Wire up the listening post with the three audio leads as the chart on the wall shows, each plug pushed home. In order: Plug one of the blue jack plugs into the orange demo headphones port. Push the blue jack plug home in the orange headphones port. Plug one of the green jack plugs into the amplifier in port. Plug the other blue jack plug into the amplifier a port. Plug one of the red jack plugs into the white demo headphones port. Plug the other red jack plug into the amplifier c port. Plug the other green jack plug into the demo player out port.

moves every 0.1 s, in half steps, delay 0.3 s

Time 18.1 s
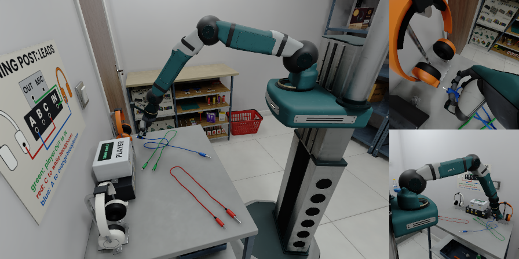C531 R426632457472578444477551583000t520535606i524555607m506545563e511514453

R498500500499498492500
R496502501499496482500
R494502501498492476500
R494502501497492474500
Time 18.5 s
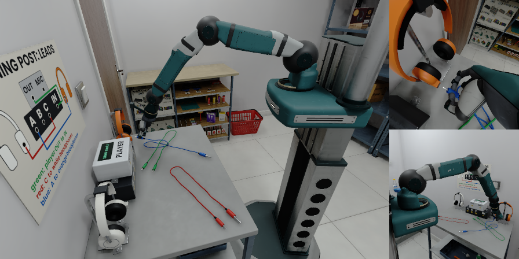C531 R426632457472578444477551583000t520535606i524555607m506545563e511514453

R496502501497492472500
R496502501497492474500
R496502501499494482500
R498500500499496492500
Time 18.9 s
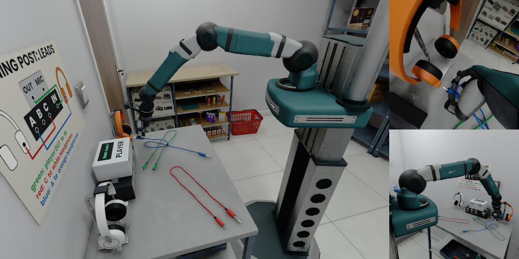C531 R425633457487581443482555582000t520535606i524555607m506545563e509520453

hold
R500498500500500500500
hold
hold
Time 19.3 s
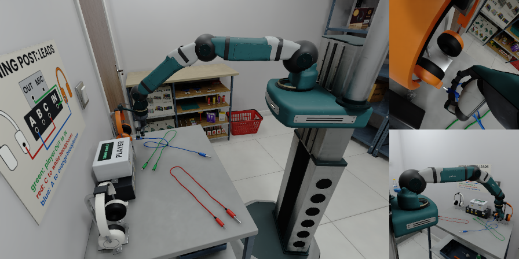C531 R425633457500581441486558580000t520535606i524555607m506545563e508529453

R500502500
hold
R498502498
R494500499
R489500498
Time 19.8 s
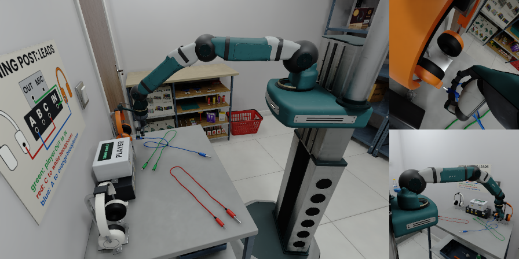C531 R425633457500581441486558580000t520535606i524555607m506545563e508529453

R489500498
R491500497
hold
hold
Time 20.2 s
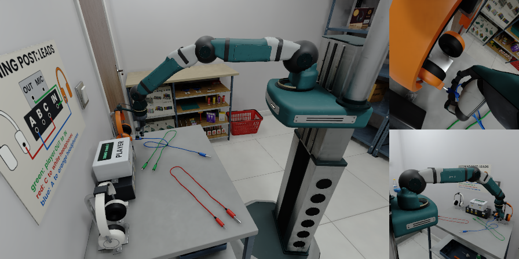C531 R424634456500581441486558580000t520535606i524555607m506545563e508531453

Ri498488492
R496498499t504515492i499486490
R498496498
R500496500500500502500i502488492
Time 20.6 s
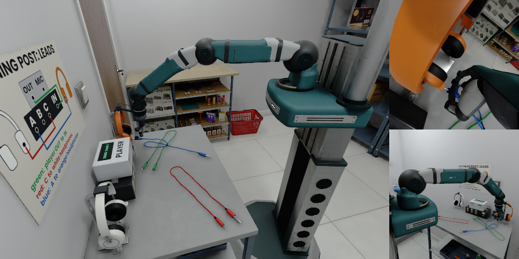C531 R423634456500581441486558580000t520535606i523555607m506545563e508532453

R502496502500502502500i503489493
R500494500500504502500
R496496499501506504500
R492498499499508504500
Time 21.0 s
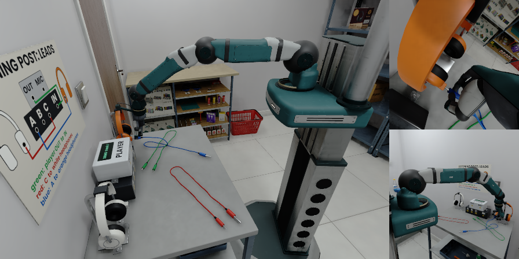C531 R423632456499581441485558580000t520535605i519555607m506545563e508531453

R490500500499510504500
R488500500498510502500
R488500500498510502500
R488498500498510500500
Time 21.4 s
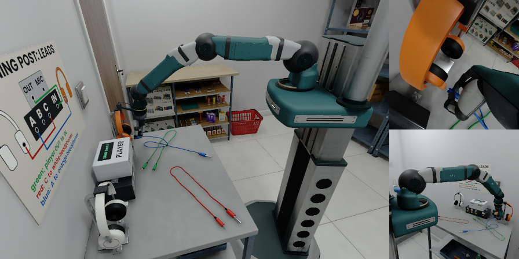C531 R423632455495581441487558581000t521535606i519555607m506545563e508528452

R486498498497510496500
R483498497
R481498497499506496500
R479498498t500515492i503486491
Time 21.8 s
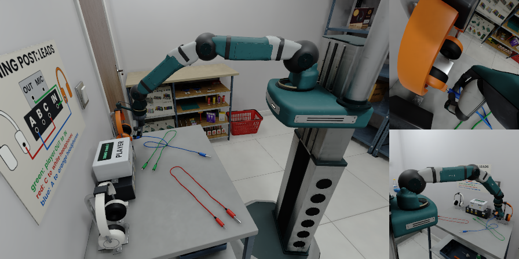C531 R422632455490580441492558581000t520535606i519556607m506545563e508528452

R479498498
R481498497
hold
hold
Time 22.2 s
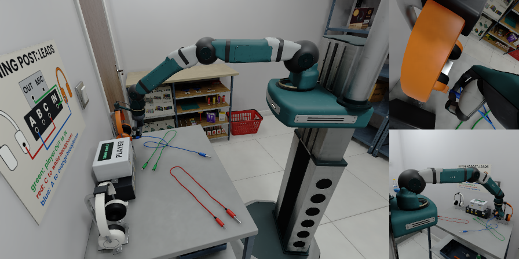C531 R420631455490580441497559581000t518535606i519556608m506545563e508532452

R489498498
hold
Rt505513493i502487491
R494498499t503506497i501494496
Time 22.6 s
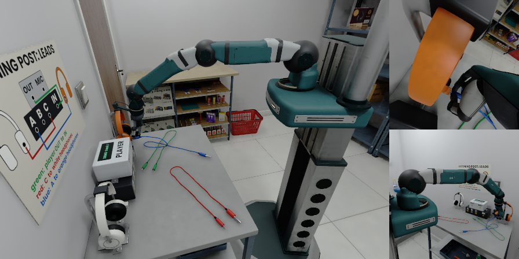C531 R419631455490580441497559581000t515536605i519556608m506545563e508534452

R500498500500500500500t500499500i499500500
R502498500t500497500i499503500
Rt500495500i499504500
R511500502500496502500
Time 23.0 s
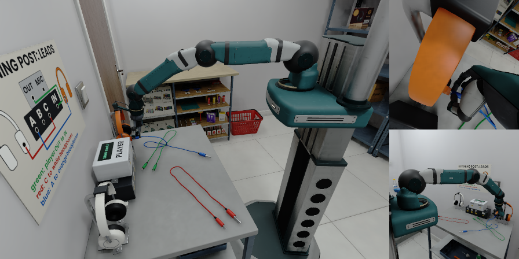C531 R419632455490580441497559581000t515536605i520556608m506545563e508534452

R522500508503490506500t500499500
R533498514504488510500i500502500m500500502
R542500517504488510500t502501501m500499506
R533500513503492506500i500501500
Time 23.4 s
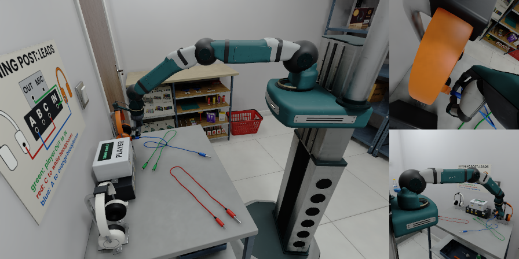C531 R420632455490580441496559581006t514532605i518560608m506545563e508531452

R517500505t502500501m500500506
Rm500500506
R500500500t501500500m500500505
hold
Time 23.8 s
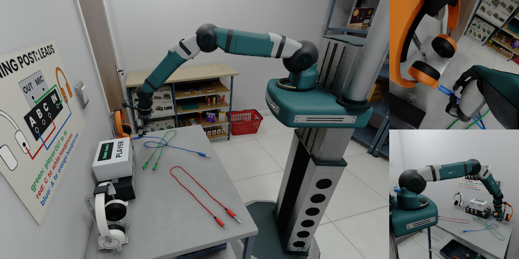C531 R427631458489581442486556581005t516532606i518562608m506544567e510520454

Rt501505500i500495500m500500502
R498500498
R496500499i500495500
Ri501494500
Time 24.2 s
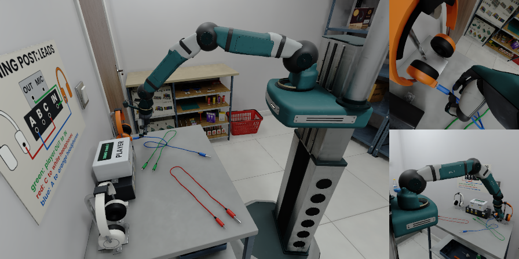C531 R427631458490581442486556581005t517532606i518562608m506543573e510519454

Rt500496500i501495500
R498500500i501494500
Rt500501499i500497498m500500499
R496500499t501507497i501495496m500500497
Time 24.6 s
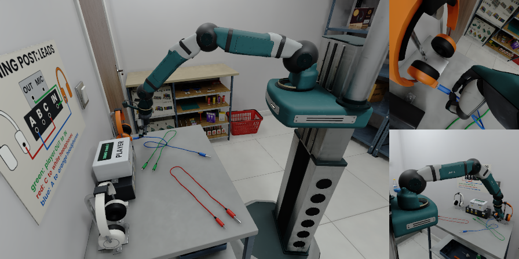C531 R427631458490581442486556581000t518537607i518556608m506543574e510520454

R493500497t501512495i501493494
R489500498i502491494m500500497
R487500498m500500497
R483498497m500500497
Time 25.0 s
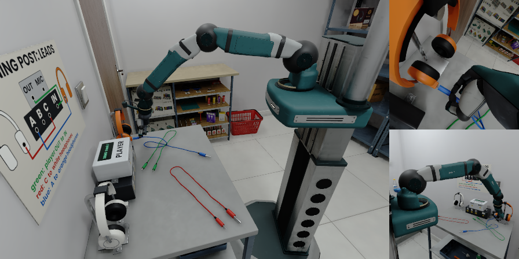C531 R426631458490581442486557581000t517535606i519552608m506543573e510520454

R481498495m500500497
R479500496m500500497
R483500497
Rt502510495m500500497
